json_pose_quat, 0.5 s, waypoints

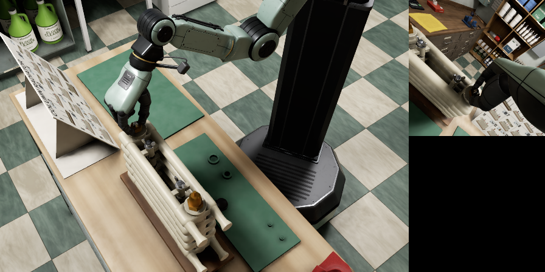R 645 -355 259, 0 1 -100, 93 -36 0, 12, tips 19 33 149, 23 72 150, 8 54 76, -13 52 67. Base. Camera 1227 77 1126, -56 -23 -79, -38 93 0
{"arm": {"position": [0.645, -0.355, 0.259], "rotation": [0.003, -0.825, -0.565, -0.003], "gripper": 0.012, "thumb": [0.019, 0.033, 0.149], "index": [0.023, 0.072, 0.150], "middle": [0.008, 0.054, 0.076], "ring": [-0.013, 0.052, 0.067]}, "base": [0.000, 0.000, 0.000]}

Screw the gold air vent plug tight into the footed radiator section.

{"arm": {"position": [0.642, -0.357, 0.258], "rotation": [0.000, -0.979, -0.202, 0.001], "gripper": 0.000, "thumb": [0.022, 0.052, 0.143], "index": [0.025, 0.053, 0.143]}}
